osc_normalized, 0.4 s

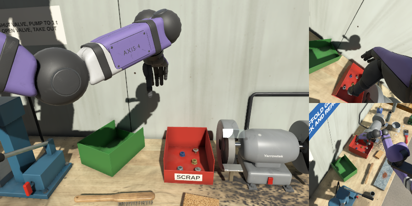R 570 -339 356, 0 0 -100, 100 0 0, 93, tips 15 -10 122, 21 103 119, 4 105 123, -13 105 119, -28 101 98. Camera -98 -435 570, 92 12 -37, 12 -99 -5

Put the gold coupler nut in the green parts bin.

[0.000, 0.000, 0.000, 0.000, 0.000, 0.000, -0.78, 0.000, 0.000, 0.000, -0.025, 0.000, 0.000, 0.000, -0.245, -0.038, 0.000, -0.225, 0.006, 0.006, -0.119, 0.044]
